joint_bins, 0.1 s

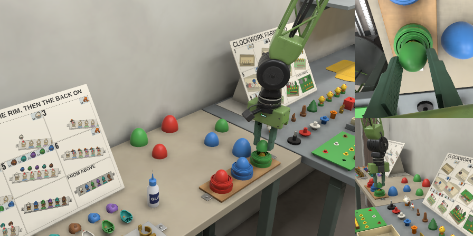R joints 0 28 134 0 18 -63, 613 -3 61, 0 0 -100, 89 -46 0, 35. Torso joints 555. Base. Camera 636 1064 699, 19 -86 -47, -97 -22 1

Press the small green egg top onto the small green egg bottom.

128 129 129 128 126 128 0 128 128 128 128
